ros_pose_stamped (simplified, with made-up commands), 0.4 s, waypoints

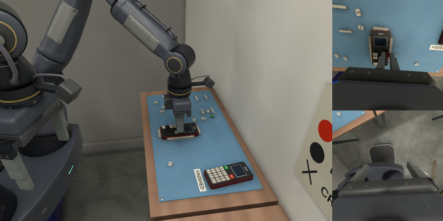R 285 -119 218, 0 0 -100, 0 -100 0, 110. L 483 218 44, 0 -1 -100, 28 -96 1, 13. Base. Camera 559 -406 533, -15 81 -56, 99 17 -3
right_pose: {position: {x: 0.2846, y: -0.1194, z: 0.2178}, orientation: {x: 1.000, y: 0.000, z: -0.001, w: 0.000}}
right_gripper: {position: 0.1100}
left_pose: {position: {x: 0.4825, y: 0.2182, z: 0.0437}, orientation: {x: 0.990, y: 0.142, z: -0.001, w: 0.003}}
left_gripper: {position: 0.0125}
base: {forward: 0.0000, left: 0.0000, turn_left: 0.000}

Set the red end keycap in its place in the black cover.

right_pose: {position: {x: 0.2847, y: -0.1198, z: 0.2177}, orientation: {x: 1.000, y: 0.000, z: -0.001, w: 0.001}}
left_pose: {position: {x: 0.4824, y: 0.2268, z: 0.0393}, orientation: {x: 0.990, y: 0.142, z: -0.001, w: 0.001}}
left_gripper: {position: 0.0028}
base: {forward: -0.0001, left: 0.0000, turn_left: 0.000}
